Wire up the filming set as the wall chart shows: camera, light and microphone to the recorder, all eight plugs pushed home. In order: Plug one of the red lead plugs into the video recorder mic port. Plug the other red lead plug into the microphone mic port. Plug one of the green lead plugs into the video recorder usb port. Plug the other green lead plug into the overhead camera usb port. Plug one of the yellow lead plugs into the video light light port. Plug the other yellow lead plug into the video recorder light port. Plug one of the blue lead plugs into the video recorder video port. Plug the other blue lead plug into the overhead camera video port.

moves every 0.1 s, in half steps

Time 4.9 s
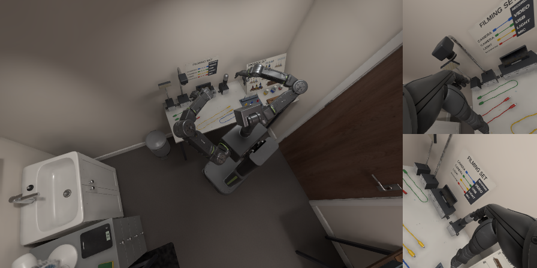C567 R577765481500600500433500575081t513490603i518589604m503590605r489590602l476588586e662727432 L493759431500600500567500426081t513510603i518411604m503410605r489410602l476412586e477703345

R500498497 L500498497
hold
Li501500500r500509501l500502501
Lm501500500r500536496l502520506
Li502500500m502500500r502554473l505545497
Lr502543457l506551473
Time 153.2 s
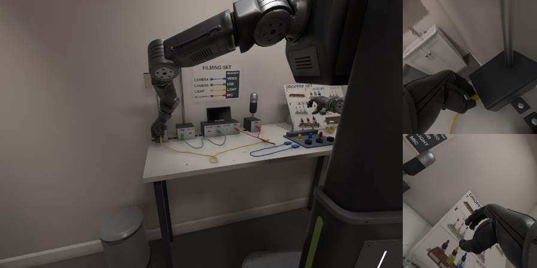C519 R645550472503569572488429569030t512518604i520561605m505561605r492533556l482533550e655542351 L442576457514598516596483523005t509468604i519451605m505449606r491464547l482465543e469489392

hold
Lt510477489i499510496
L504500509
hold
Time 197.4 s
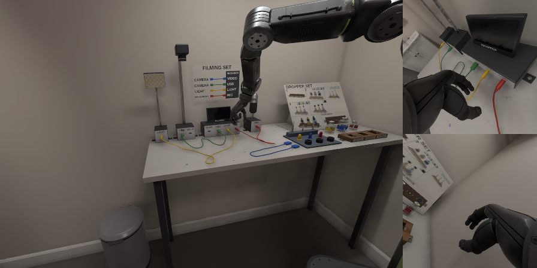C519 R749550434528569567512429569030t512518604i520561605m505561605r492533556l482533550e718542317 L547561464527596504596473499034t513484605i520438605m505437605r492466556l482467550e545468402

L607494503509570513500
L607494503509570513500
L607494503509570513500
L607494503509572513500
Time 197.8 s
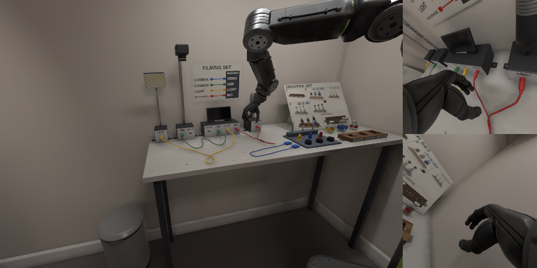C519 R749550434528569567512429569030t512518604i520561605m505561605r492533556l482533550e718542317 L566560465519598498588482456034t513484605i520438605m505437605r492466556l482467550e545470403

L607494503509572513500
L605494502509570513500
L600494502509566513500
L596494501509564513500
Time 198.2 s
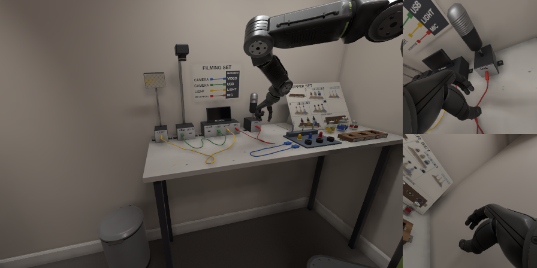C519 R749550434528569567512429569030t512518604i520561605m505561605r492533556l482533550e717542317 L580560466511599497568490428034t513484605i520438605m505437605r492466556l482467550e547474405

L590494500507558511500
L581494499506554509500
L571496500505548508500
L564496500506542506500e511518516
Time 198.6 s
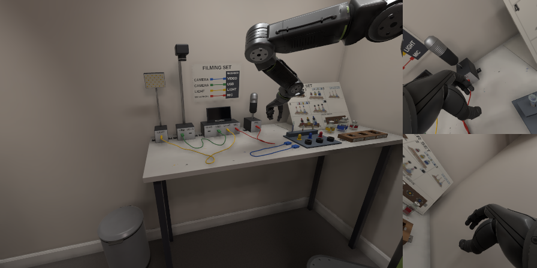C519 R749550434527569567512429569030t512518604i520561605m505561605r492533556l482533550e717542317 L594559467504600498542496409034t513484605i520438605m505437605r492466556l482467550e548478408

L555496499506536506500e511514516
L546496498504530505500e509508515
L532498499502520504500
hold
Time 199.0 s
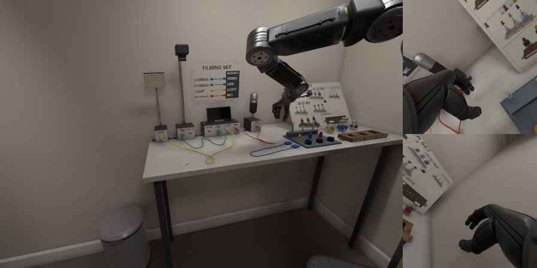C519 R749550434527569567512429569030t512518604i520561605m505561605r492533556l482533550e717542317 L602559467500600500523500403034t513484605i520438605m505437605r492466556l482467550e550480410

hold
hold
hold
B500499501
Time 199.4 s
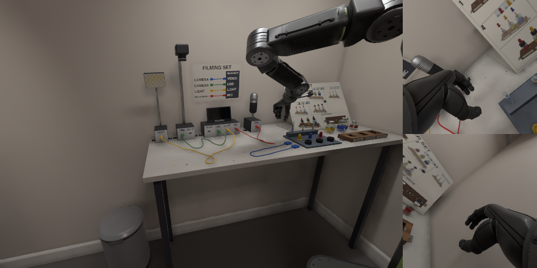C519 R749550434527569567511429569030t512518604i520561605m505561605r492533556l482533550e717542317 L604559468500600500520500402034t513484605i520438605m505437605r492466556l482467550e550481411

B496492511
B491479528
B487466544
B485461551
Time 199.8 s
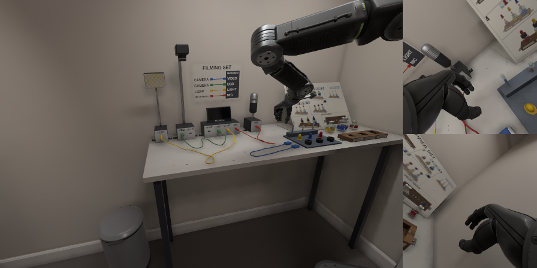C519 R747550435522569569506429570030t512518604i520561605m505561605r492533556l482533550e727542315 L600560457500600500528500404034t513484605i520438605m505437605r492466556l482467550e552480396

B486463548
B489473536
B495487517
L490506508
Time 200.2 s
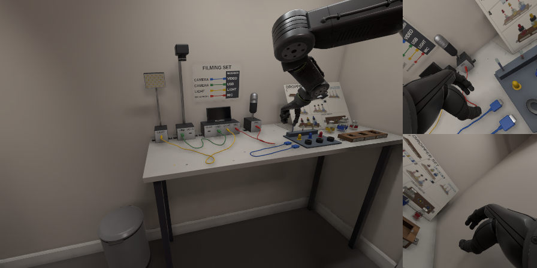C519 R749550435514569571499428570030t512518604i520561605m505561605r492533556l482533550e738542314 L600558441499600500538501407034t513484605i520438605m505437605r492466556l482467550e556480376

hold
hold
hold
hold
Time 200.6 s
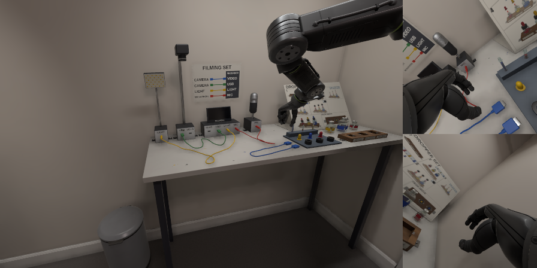C519 R747550436515569571499429570030t512518604i520561605m505561605r492533556l482533550e738542314 L599559442500600500538500407034t513484605i520438605m505437605r492466556l482467550e556480377

hold
hold
hold
hold
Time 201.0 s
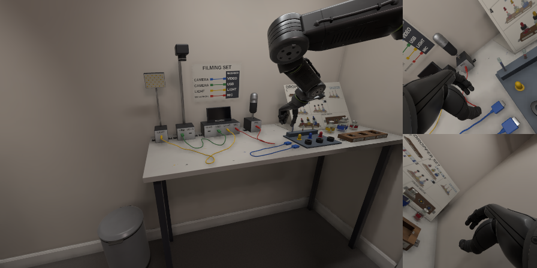C519 R748550436515569571499429570030t512518604i520561605m505561605r492533556l482533550e738542314 L599559442500600500538500407034t513484605i520438605m505437605r492466556l482467550e556480377

hold
hold
L502518494
L501538491
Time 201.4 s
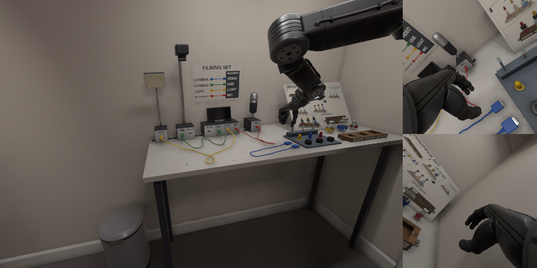C519 R748550436515569571499429570030t512518604i520561605m505561605r492533556l482533550e738542314 L599560442500600500538500407034t513484605i520438605m505437605r492466556l482467550e556481377

L500552488
L500550488
L504534490
L503518492
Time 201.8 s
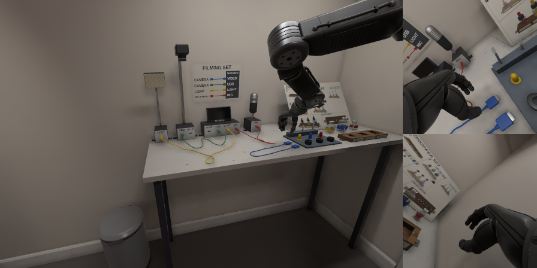C519 R748550436515569571499429570030t512518604i520561605m505561605r492533556l482533550e738542314 L599567441500600500538500407034t513484605i520438605m505437605r492466556l482467550e557484378

hold
hold
hold
L504518500t500497500i500503500m500503500
L510536504t500496500i500501500m500502500
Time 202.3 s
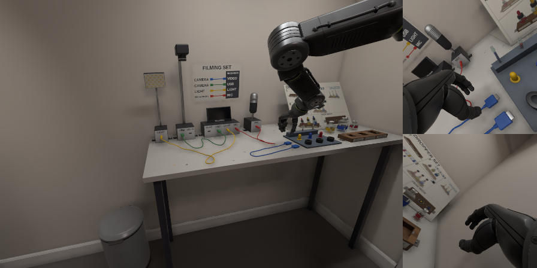C519 R748550436515569571499429570030t512518604i520561605m505561605r492533556l482533550e738542314 L599568440500600500538500407034t513484605i520438605m505437605r492466556l482467550e558485378

L511552505t500492498i500504499m500504499r500500498l500500499
L511556502t500499500i500501500m500501500r499500500l501500500
L509552501501500498500t500496499i500503499m500503499r500500499
L506546499t500502501i500500501m500500501r500500501l500500501
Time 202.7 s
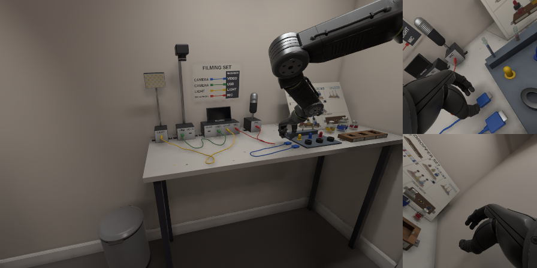C519 R748550436515569571499429570030t512518604i520561605m505561605r492533556l482533550e738542314 L600577441500600500538500407026t513479604i520441605m505441605r492466555l482467550e560491381

L503538499t500498500i500501500m500501500
L501530498t500502501i500499501m500499501
L501518498
Lt500502500
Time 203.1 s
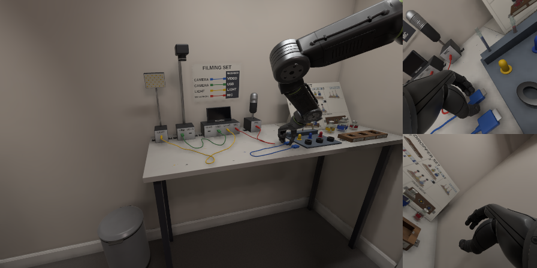C519 R748550436515569571499429570030t512518604i520561605m505561605r492533556l482533550e738542314 L601583442500600500538500407026t513480605i520441606m505441606r492466556l482467550e562494382

hold
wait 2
Lt500497500i501504500m500503500
L502500497t500495500i500506500m500506500
Li500507499
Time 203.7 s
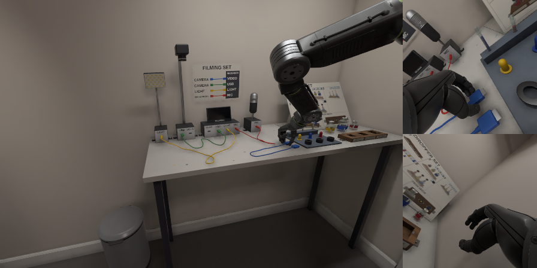C519 R748550436515569571499429570030t512518604i520561605m505561605r492533556l482533550e738542314 L601583442500600500538500407022t513478604i520443606m505443606r492466556l482467550e562494382

Lt500496500i500508499m500506499
Lt500501500i500507500m500501500
Lt501493498i499504499m500504498r500500499l500500499
Lt502483495i498506497m500507497r500500497l500500498
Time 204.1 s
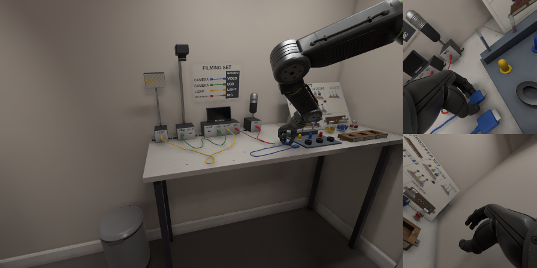C519 R748550436515569571499429570030t512518604i520561605m505561605r492533556l482533550e738542314 L601583442500600500538500407018t512478605i520447606m505446605r492466556l482467550e562494382

Lt503476492i498510496m499510496l501500498
Lt502478492l501499498
Li499511496m499511496r500500498l501499498
Li499512496r500500498
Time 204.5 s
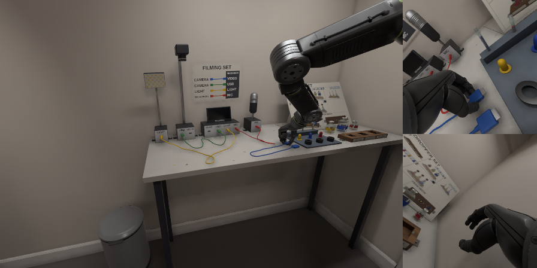C519 R748550436515569571499429570030t512518604i520561605m505561605r492533556l482533550e738542314 L601583441500600500538500407016t513475604i520447605m504447605r492466552l483466547e562494382

Lr500500498l500500498
hold
Lr500500498l500500498
hold
hold
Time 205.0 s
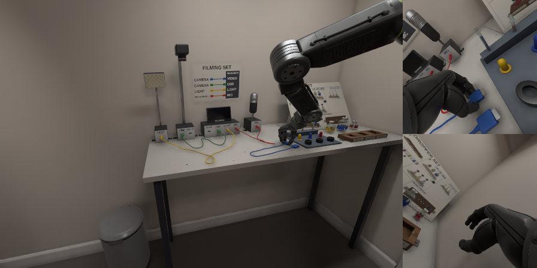C519 R748550436515569571499429570030t512518604i520561605m505561605r492533556l482533550e738542314 L601583441500600500538500407016t513475604i521447605m504447605r492466549l482466544e562494382

Lr500499498l500499498
L501496498
L501492498
L501482498
L501472498r499499499
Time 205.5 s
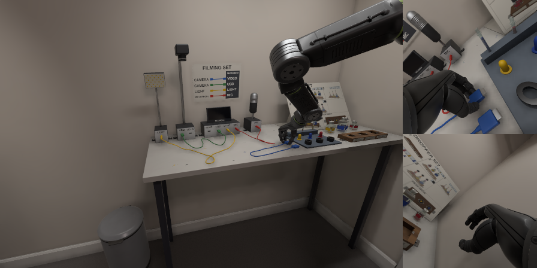C519 R748550436515569571499429570030t512518604i520561605m505561605r492533556l482533550e738542314 L601583441500600500538500407015t513475604i521447605m504447605r492465548l482465543e562494382

L501460498
L502448497
L501436498
L502424497
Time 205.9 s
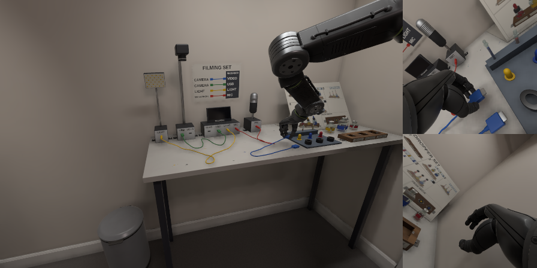C519 R748550436515569571499429570030t512518604i520561605m505561605r492533556l482533550e738542314 L601575441500600500538500407015t513475604i521447605m504447605r491465547l482465543e560490380

L501406498
L497394493
L484402476
L468420454
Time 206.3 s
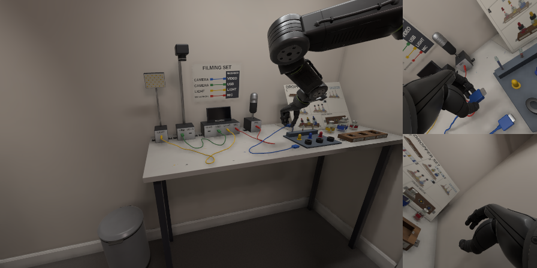C519 R748550436515569571499429570030t512518604i520561605m505561605r492533556l482533550e738542314 L600560441500600500538500407015t513475604i521447605m504447605r491465547l482465543e556481376

L456450439
L451474431
L453490435
L460496444
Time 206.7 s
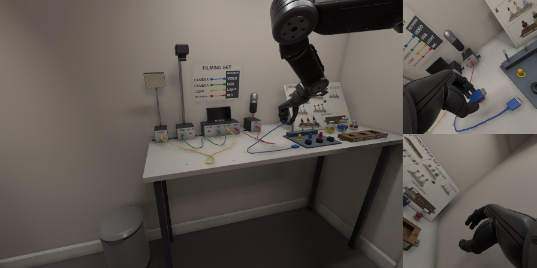C519 R748550436515569571499429570030t512518604i520561605m505561605r492533556l482533550e738542314 L592554430500600501538500407015t513475604i521447605m504447605r491465547l482465543e553469367

L474498462t502482494i497510497m501509496r500499500
L488498478t501485496i498508498m501508497
hold
Lt501485495m499507497
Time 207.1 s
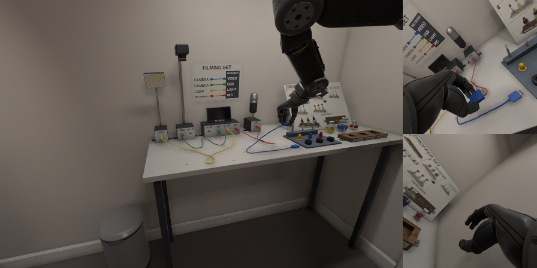C519 R748550436515569571499429570030t512518604i520561605m505561605r492533556l482533550e738542314 L589554426501600500538500407016t512476604i520448606m506447605r491464547l482465543e553465363

Lt502484495
hold
Lt502483494i498509496m500508496 B504502500
Lt502482494 B514507500
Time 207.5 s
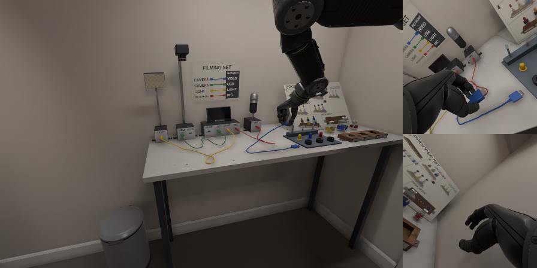C519 R747550436515569571499428570030t512518604i520561605m505561605r492533556l482533550e738542315 L589553427500600501538500407016t513476604i520448605m505447605r491464547l482465543e552465364

B528513499
Lt502481494i499509497 B540518499
Lm499509497 B547521499
Lt502481493i499510497 B547521499
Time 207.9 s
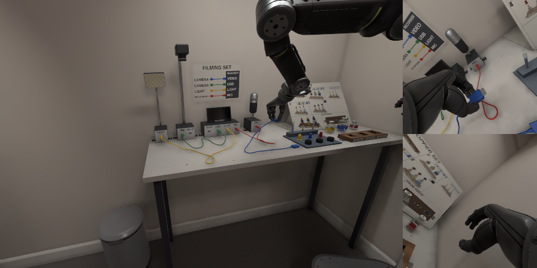C519 R742550456515569571499429570030t512518604i520561605m505561605r492533556l482533550e733542332 L584554447501600500537500407016t513476604i520447605m505447605r491464547l482465543e548465381

Lt502480493 B540518500
Lm500510496 B528513500
Lt502480493i498511497 B513507500
Lt502479492i498511496
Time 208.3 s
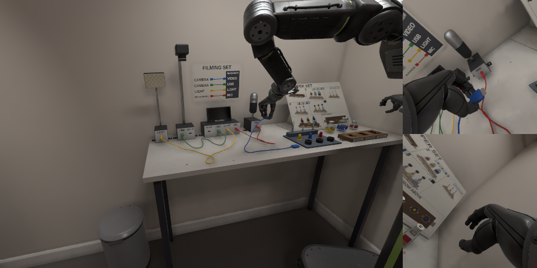C519 R739550467515569570499429570030t512518604i520561605m505561605r492533556l482533550e729542344 L580554458500600500537500407016t513475604i520447605m506447605r491464547l482465543e544464394

hold
Lm499511495
hold
hold
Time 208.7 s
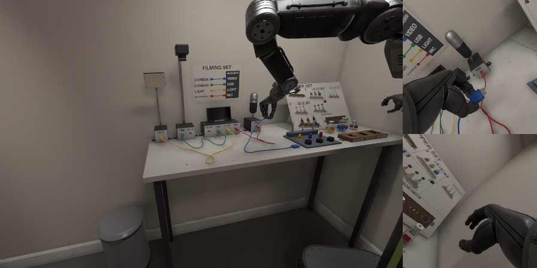C519 R739550466515569571499429570030t512518604i520561605m505561605r492533556l482533550e729542345 L581554457501600500537500407016t513475604i520447605m506447605r491464547l482465543e544465394

hold
hold
hold
hold
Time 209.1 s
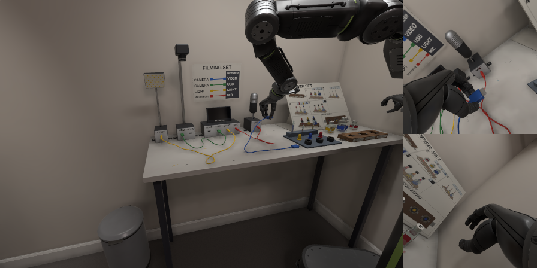C519 R739550466515569571499429570030t512518604i520561605m505561605r492533556l482533550e729542345 L581554457500600500537500407016t513475604i520447605m506447605r491464547l482465543e544465394

hold
L481498497500488500500
L461498494500476500500
L435498490500462500500
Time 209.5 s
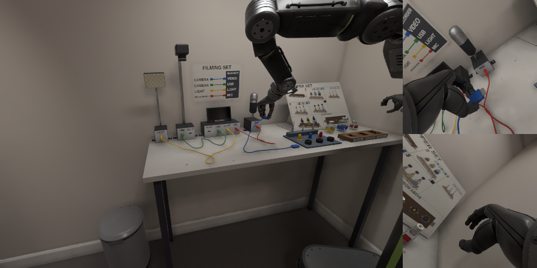C519 R739550466515569571499429570030t512518604i520561605m505561605r492533556l482533550e729542345 L578554457501600500542500409016t513475604i520447605m506447605r491464547l482465543e544464394

L419498487500452500500
L403498486500442500500
L391498486499436502500
L382498485499432502500
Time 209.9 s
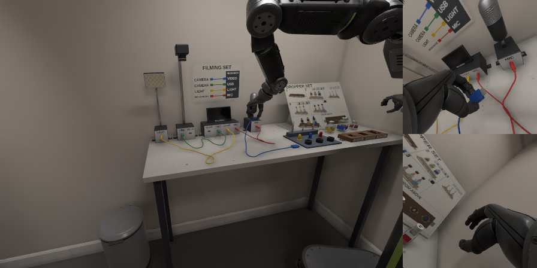C519 R739550466515569571499429570030t512518604i520561605m505561605r492533556l482533550e729542345 L561554454501600500570499429016t513475604i520447605m506447605r491464547l482465543e544461391

L378498484499428502500
L376496483501428503500
L374496482501426503500
L377496482501428503500
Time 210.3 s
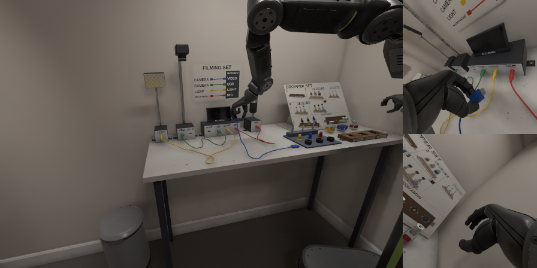C519 R739550466515569571499429570030t512518604i520561605m505561605r492533556l482533550e729542345 L540554452500600500593500462016t513475604i520447605m506447605r491464547l482465543e544459390

L379498483499428502500
L383498483499430502500
L389498485499434502500
L398506485500440500500
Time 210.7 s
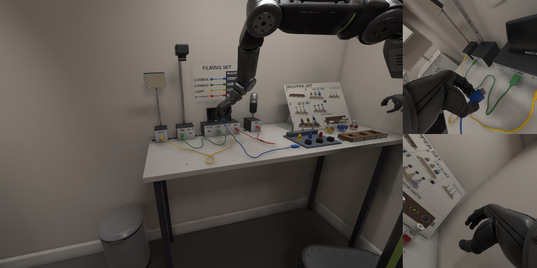C519 R739550466515569571499429570030t512518604i520561605m505561605r492533556l482533550e729542345 L521554449500600500600500500016t513475604i519447605m506447605r491464547l482465543e544461391

L413516488500448500500t503478492i499510497m498511495
L440538490499464502500
L468558494499480502500
L488566497
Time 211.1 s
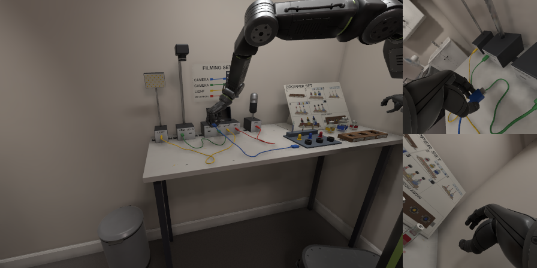C519 R739550466515569571499429570030t512518604i520561605m505561605r492533556l482533550e729542345 L512559448501600500598499519016t513475604i520447605m505447605r491464547l482465543e544466395

L497562498
L499540497
L501520498
hold
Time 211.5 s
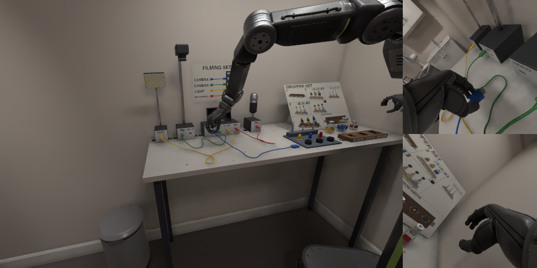C519 R739550466515569571499429570030t512518604i520561605m505561605r492533556l482533550e729542345 L511567448500600500598500520016t513475604i520447605m505447605r491464547l482465543e544471398

hold
hold
L500510519502500501500t502477491i498512496
L499522539502500504500t502476491m500512495
L496532559504500505500i498513496
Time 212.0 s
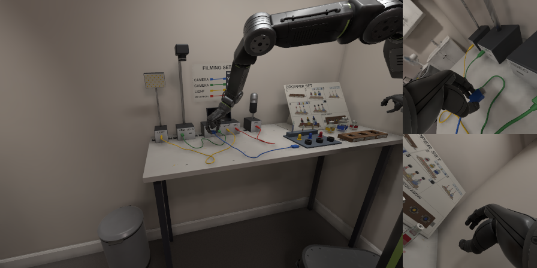C519 R739550466515569571499429570030t512518604i520561605m505561605r492533556l482533550e729542345 L511568449500600500598500520016t513475604i520447605m505447605r491464547l482465543e545474400

L495534568504500505500
L495530568504500505500
L494522562
L493514552
